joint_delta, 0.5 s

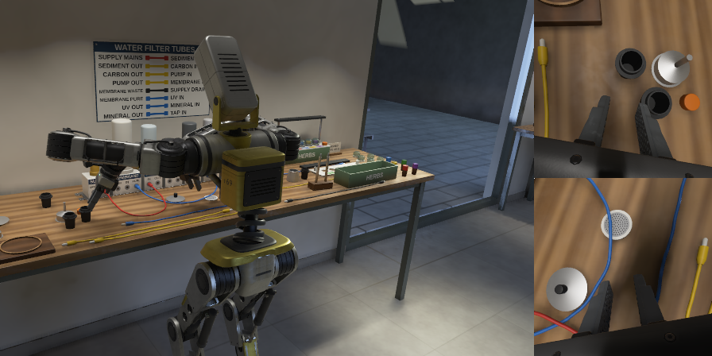R joints 97 7 -108 102 -98 100 -22, 394 -54 90, 22 -44 -87, -89 -45 0, 27. L joints 103 62 -118 121 -116 93 -46, 400 351 88, 16 47 -87, 95 -30 1, 32. Torso joints 375. Base. Camera -1175 801 727, 75 -58 -31, -59 -80 7

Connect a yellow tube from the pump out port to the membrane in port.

R545509460602638475758500 L505607491562537578654500 T501 B500500500
